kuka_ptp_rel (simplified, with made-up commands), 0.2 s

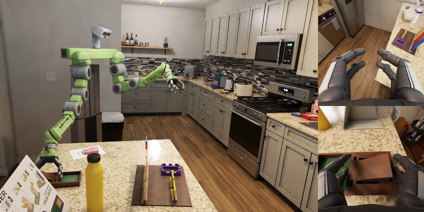R joints 59 20 33 28 33 -34 70, 492 -781 956, 58 -58 -57, -71 -71 0, 106, tips 18 -61 147, 18 61 146, -18 65 146, -18 -64 146. L joints 8 7 92 27 52 -91 92, 718 183 1311, 76 -31 -58, -38 -93 0, 27, tips 18 21 147, 18 -22 147, -18 -22 147, -18 22 147. Torso joints 829. Base. Camera 1553 -1402 1620, -52 82 -24, 84 55 4

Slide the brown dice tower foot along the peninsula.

R: PTP_REL {A1 -0.15, A2 -0.89, A3 0.79, A4 0.56, A5 0.31, A6 -0.71, A7 -0.05}
R: GRIP(105.8)
R: SET_middle({middle_x 0.0, middle_y -1.4, middle_z 0.2})
R: SET_ring({ring_x 0.0, ring_y 2.4, ring_z -0.4})
L: GRIP(27.0)
